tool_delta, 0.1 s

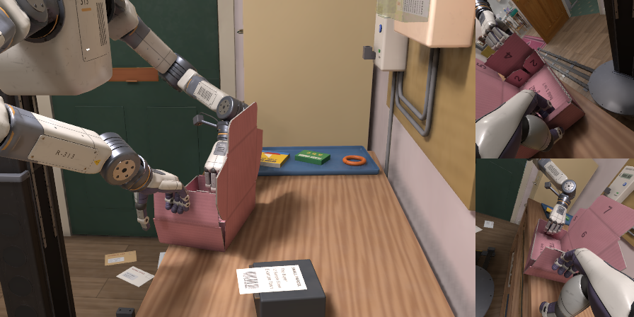R -175 448 920, -2 98 20, 58 -16 80, 59, tips 15 10 125, 22 85 125, 4 84 125, -12 84 122, -28 86 109. L -65 526 1215, 4 100 6, 38 -7 92, 3, tips 17 -37 124, 21 -55 124, 4 -55 123, -12 -54 120, -27 -56 109. Base. Camera 1331, -1 34 94, 100 2 0

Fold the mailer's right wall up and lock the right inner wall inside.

R496515499500498480501t500500500i500500500m500501500r500500500 L501500505500500500497t501470486i498522488m500508496r500503498l500500500 B500500500
